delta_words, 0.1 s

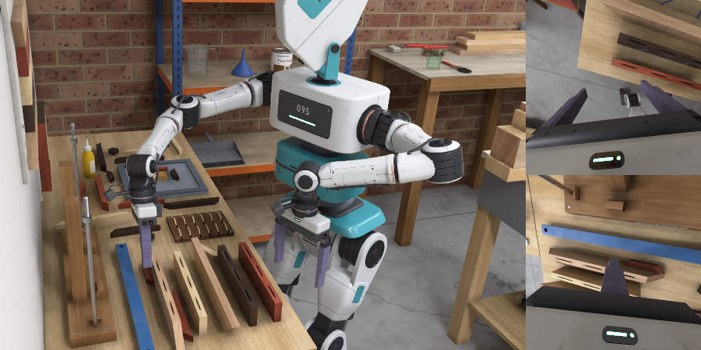R -255 864 1289, 8 97 -23, -33 24 91, 0. L 138 819 1222, 0 100 0, -70 0 72, 128. Base. Camera 957, 2 42 91, 100 -6 0

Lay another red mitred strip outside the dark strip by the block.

R down 8 open 1
